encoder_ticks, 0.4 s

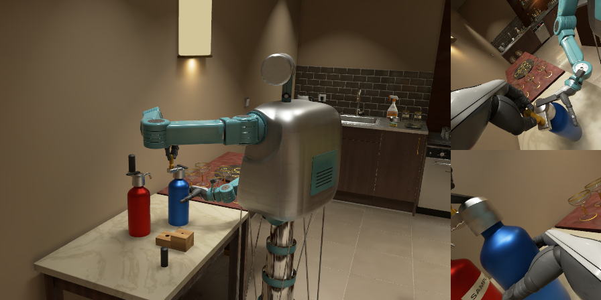R joints 38 -1 -92 65 125 47 9, 456 172 984, 39 89 -24, 92 -40 0, 90, tips 16 -7 124, 22 99 126, 5 98 125. L joints 89 60 -86 101 110 -59 -35, 458 219 1186, 1 -3 -100, -34 94 -3, 10, tips 16 -34 124, 25 -60 126, 6 -58 125. Torso joints 478. Base. Camera -865 1312 1668, 65 -71 -25, -73 -68 3
2476,2035,1007,2784,3467,2578,2153,90,16,-7,124,22,99,126,5,98,125,3055,2734,1072,3199,3299,1382,1649,10,16,-34,124,25,-60,126,6,-58,125,478,0,0,2048

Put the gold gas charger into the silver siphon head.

2473,2037,1004,2782,3464,2579,2155,75,14,32,126,20,77,129,4,81,124,3053,2734,1071,3200,3298,1382,1650,17,16,-31,124,24,-64,126,6,-62,125,478,0,0,2048
